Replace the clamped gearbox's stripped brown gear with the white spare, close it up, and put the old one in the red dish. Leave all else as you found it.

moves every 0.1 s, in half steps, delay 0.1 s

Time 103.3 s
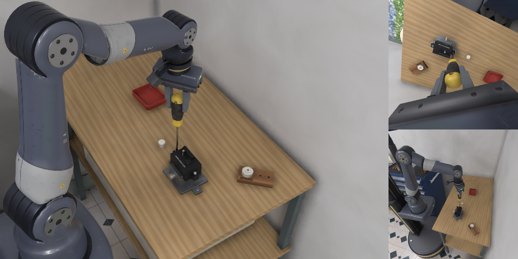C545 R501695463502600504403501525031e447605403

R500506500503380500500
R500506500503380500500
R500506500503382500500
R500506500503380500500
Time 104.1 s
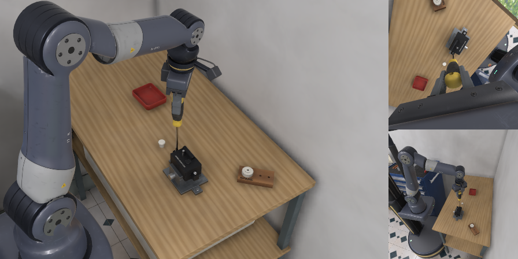C545 R501695463495600501492500400031e450606405

hold
R500506500501494501500
hold
hold
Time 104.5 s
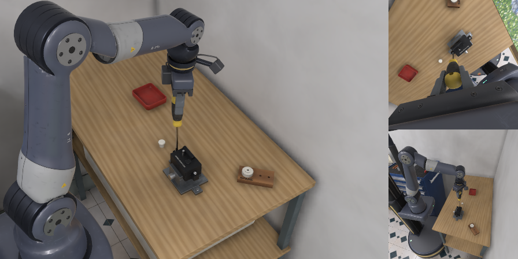C545 R501695463495600500513500401031e450607406

R500498500
R500490500500508500500
R500490500500548500500
R499494499500590500500
R500498497500610500500
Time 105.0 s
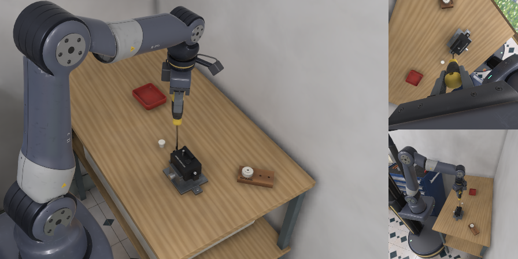C545 R501694464495600501488501401031e449606405

R500498497500616500500
R499498499500618500500
R499498499497616500500
R500498500497618500500
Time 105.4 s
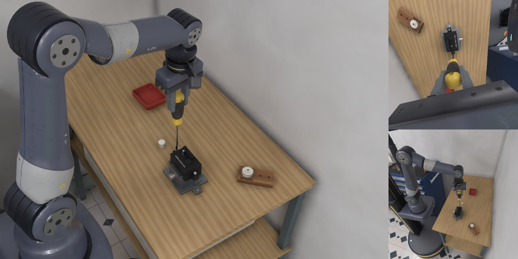C545 R501694463498600505417501445031e448606403

R501500499500616500500
R501500499500616500500
R499500499500616500500
R499500499499616501500
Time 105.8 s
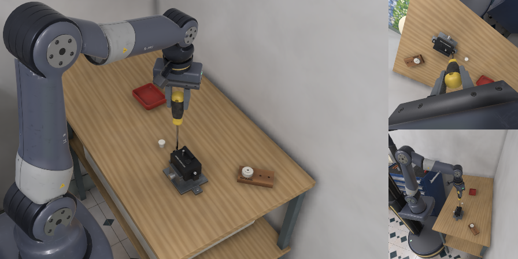C545 R501694464503600504408501538031e446605403

R500498497499616501500
R501498499500616500500
R500498500500618500500
R501500499500616500500
